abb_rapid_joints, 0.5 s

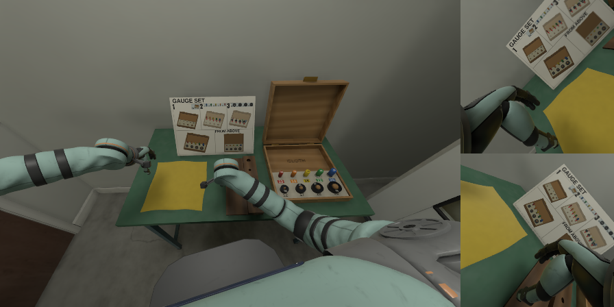R joints 20 11 -37 107 28 -108 81, 426 -65 88, 0 -1 -100, 100 -5 0, 60, tips 13 3 104, 18 76 105, 3 76 105. L joints 73 62 -88 107 60 -57 86, 505 198 163, 0 0 -100, -98 18 0, 60, tips 13 -3 105, 18 -75 106, 3 -76 105. Torso joints 389. Base. Head -14 49. Camera 76 -17 658, 63 -16 -76, -25 -97 1
T_ROB_R: MoveAbsJ [20.1,11.0,-37.2,107.1,28.4,-108.1,80.7], vmax, fine, tool0;
T_ROB_R: g_MoveTo 60.3;
T_ROB_R: Set_thumb [12.7,3.0,104.3];
T_ROB_R: Set_index [18.1,75.9,105.4];
T_ROB_R: Set_middle [3.1,75.9,105.2];
T_ROB_L: MoveAbsJ [72.6,62.5,-88.4,106.9,60.0,-57.0,86.2], vmax, fine, tool0;
T_ROB_L: g_MoveTo 59.8;
T_ROB_L: Set_thumb [12.8,-2.9,104.8];
T_ROB_L: Set_index [17.7,-75.1,105.8];
T_ROB_L: Set_middle [3.5,-75.5,105.3];
Set_torso [389.3];
Set_base [0.0,0.0,0.0];
Set_head [-14.2,48.7];

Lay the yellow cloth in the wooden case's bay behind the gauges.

T_ROB_R: MoveAbsJ [35.2,-0.9,-46.1,80.5,23.8,-106.1,100.7], vmax, fine, tool0;
T_ROB_R: g_MoveTo 60.7;
T_ROB_R: Set_thumb [12.8,3.1,104.3];
T_ROB_R: Set_index [18.1,76.0,105.4];
T_ROB_R: Set_middle [3.1,76.0,105.2];
T_ROB_L: MoveAbsJ [61.1,58.2,-89.6,94.7,45.2,-42.4,81.0], vmax, fine, tool0;
T_ROB_L: g_MoveTo 60.2;
T_ROB_L: Set_thumb [13.0,-2.6,104.8];
T_ROB_L: Set_index [17.7,-75.9,106.0];
T_ROB_L: Set_middle [3.5,-76.4,105.3];
